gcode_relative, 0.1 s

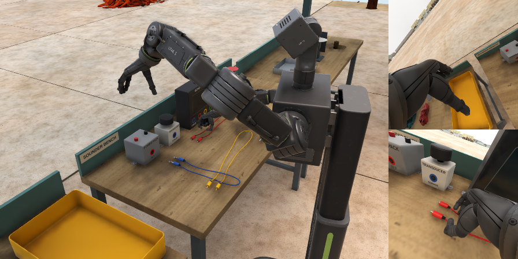R 512 -397 49, 12 40 -91, 96 -27 0, 14, tips 14 21 90, 14 58 92, 6 37 62, -8 34 56, -18 33 50. L 528 211 536, 0 0 -100, -100 0 0, 81, tips 13 10 103, 18 -89 104, 3 -90 105, -11 -90 102, -24 -88 86. Base. Camera 44 1099 973, 28 -81 -50, -95 -31 -3

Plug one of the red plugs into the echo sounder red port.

T1 G91 G1 X0.5 Y-0.1 Z-1.6 A0.0 B0.0 C0.0 S13.8
